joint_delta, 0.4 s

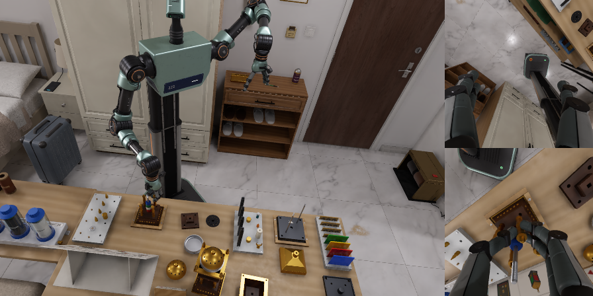R joints -9 17 102 17 -93 -16, 369 -322 136, 0 0 -100, 94 34 0, 4, tips 0 -11 146, 12 10 147, -12 11 147. L joints 14 125 138 -55 76 -51, 313 327 581, 0 0 -100, 0 -100 0, 126, tips 0 75 145, 12 -74 147, -12 -74 147. Torso joints 942. Base. Camera 1280 -697 1377, -56 49 -67, 59 80 9

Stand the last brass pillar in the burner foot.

R476492511490540502496t500511495i500492497m500490496 L500500500500501500500 B500500500
